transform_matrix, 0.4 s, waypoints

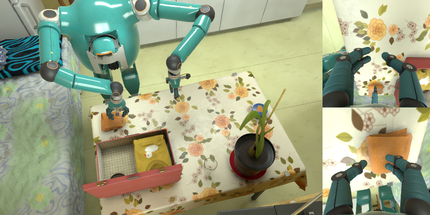R 397 -3 49, 1 -15 -99, 0 -99 15, 42, tips 0 -30 146, 12 29 147, -12 29 147. L 386 325 146, 2 0 -100, 100 0 2, 24, tips 0 21 146, 12 -20 147, -12 -20 147. Base. Camera 1206 162 1290, -55 6 -84, 18 98 -5
right matrix: 1.000 0.003 0.012 0.397 0.005 -0.988 -0.153 -0.003 0.012 0.153 -0.988 0.049; gripper: 0.042; thumb: 0.000 -0.030 0.146; index: 0.012 0.029 0.147; middle: -0.012 0.029 0.147
left matrix: -0.002 1.000 0.016 0.386 1.000 0.002 0.004 0.325 0.004 0.016 -1.000 0.146; gripper: 0.024; thumb: 0.000 0.021 0.146; index: 0.012 -0.020 0.147; middle: -0.012 -0.020 0.147
base: 0.000 0.000 0.000

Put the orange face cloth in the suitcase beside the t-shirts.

right matrix: 1.000 0.004 0.013 0.399 0.006 -0.988 -0.151 -0.008 0.012 0.152 -0.988 0.028
left matrix: -0.002 1.000 0.015 0.386 1.000 0.002 0.004 0.325 0.004 0.015 -1.000 0.146; index: 0.012 -0.019 0.147
